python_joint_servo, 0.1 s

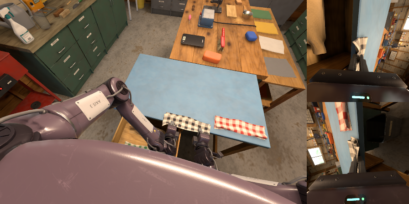R joints 30 43 -111 94 64 -41 -32, 421 -184 894, 86 0 -52, -52 0 -86, 3. L joints 60 2 -140 86 12 -83 38, 420 -18 895, 85 0 -52, 52 0 85, 9. Torso joints 923. Base. Camera 120 16 1618, 50 14 -86, 27 -96 0
right.servo_j([0.517, 0.759, -1.942, 1.644, 1.115, -0.720, -0.566])
right.gripper.move(0.003)
left.servo_j([1.042, 0.040, -2.437, 1.494, 0.203, -1.453, 0.663])
left.gripper.move(0.009)
torso.move(0.923)
base.move(0.000, 0.000, 0.000)

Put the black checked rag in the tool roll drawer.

right.servo_j([0.536, 0.800, -1.932, 1.719, 1.075, -0.755, -0.576])
right.gripper.move(0.005)
left.servo_j([1.049, 0.088, -2.377, 1.552, 0.178, -1.447, 0.628])
left.gripper.move(0.005)
